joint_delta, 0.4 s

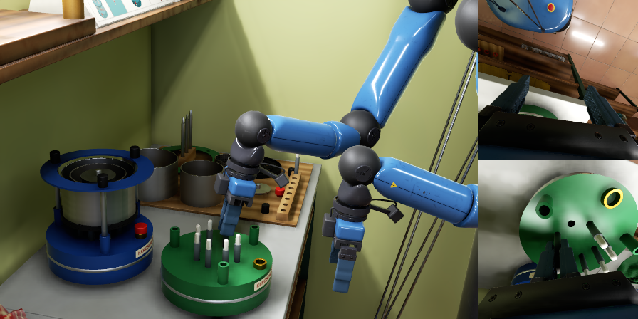R joints -40 27 79 -5 -95 22, 513 130 121, 20 6 -98, -30 95 0, 12. L joints 6 -25 135 0 -106 -6, 281 235 100, 6 0 -100, 0 100 0, 94. Torso joints 731. Base. Camera 429 1271 719, 5 -93 -36, -100 -8 5

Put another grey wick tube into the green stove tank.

R500497487500517501488
